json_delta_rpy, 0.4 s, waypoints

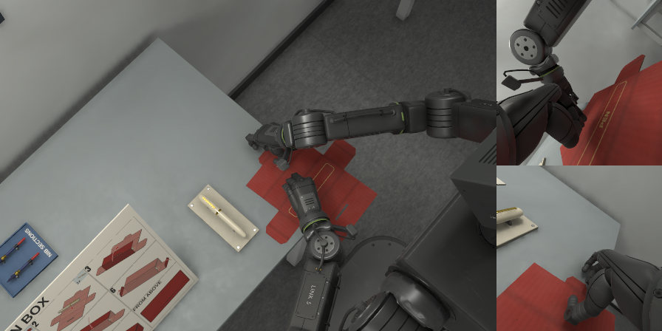R 494 12 11, -14 19 -97, 99 8 -13, 30, tips 13 10 91, 13 69 91, 5 37 62, -9 34 56, -18 33 50. L 395 15 22, 56 -19 -81, -66 48 -57, 0, tips 18 -37 67, 14 -40 104, 5 -37 62, -9 -34 56, -19 -33 50. Base. Camera 162 405 1467, 23 -23 -95, -74 -68 -1

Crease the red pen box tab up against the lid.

{"right": {"position": {"x": 0.1, "y": -0.1, "z": -0.7}, "rotation": {"roll": 0.1, "pitch": -0.1, "yaw": -0.1}, "thumb": {"thumb_x": -0.1, "thumb_y": -0.3, "thumb_z": 0.3}, "index": {"index_x": -0.1, "index_y": 0.4, "index_z": 0.2}, "middle": {"middle_x": 0.0, "middle_y": 0.0, "middle_z": -0.7}, "ring": {"ring_x": 0.4, "ring_y": 0.0, "ring_z": -0.2}, "little": {"little_x": 0.2, "little_y": 0.0, "little_z": 0.1}}, "left": {"position": {"x": 15.2, "y": 8.7, "z": -7.8}, "rotation": {"roll": 0.7, "pitch": 1.3, "yaw": -18.6}, "thumb": {"thumb_x": 0.0, "thumb_y": -0.1, "thumb_z": -0.2}, "index": {"index_x": -0.4, "index_y": -0.1, "index_z": 0.4}, "middle": {"middle_x": 0.0, "middle_y": 0.0, "middle_z": -0.1}, "ring": {"ring_x": 0.0, "ring_y": 0.0, "ring_z": 0.4}, "little": {"little_x": 0.0, "little_y": 0.0, "little_z": -0.1}}, "base": {"forward": 0.1, "left": 0.0, "turn_left": 0.0}}
